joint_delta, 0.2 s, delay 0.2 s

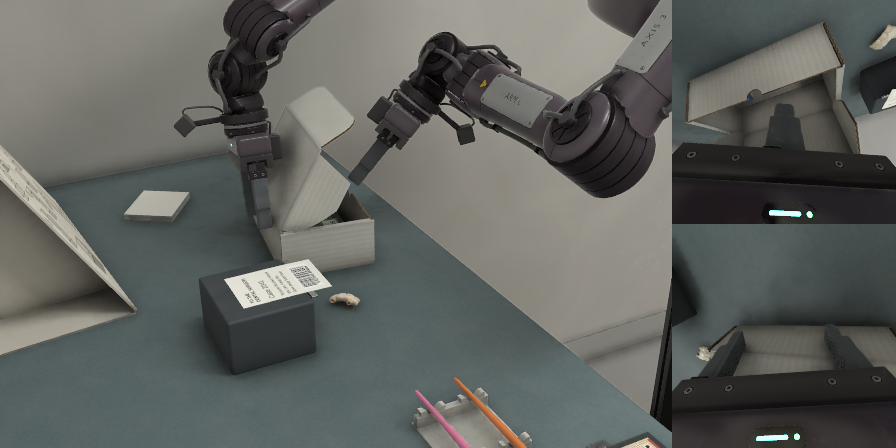R joints 82 -3 -129 31 -52 39 -50, 626 -50 62, -6 24 -97, 15 -96 -24, 90. L joints 39 14 -84 99 19 -88 46, 475 -56 109, 65 6 -76, 21 94 26, 0. Torso joints 799. Base. Camera 634 1098 614, -9 -89 -45, -99 12 -3

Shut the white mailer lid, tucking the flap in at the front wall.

R500501501502500498500500 L567515435570322478290500 B500500500
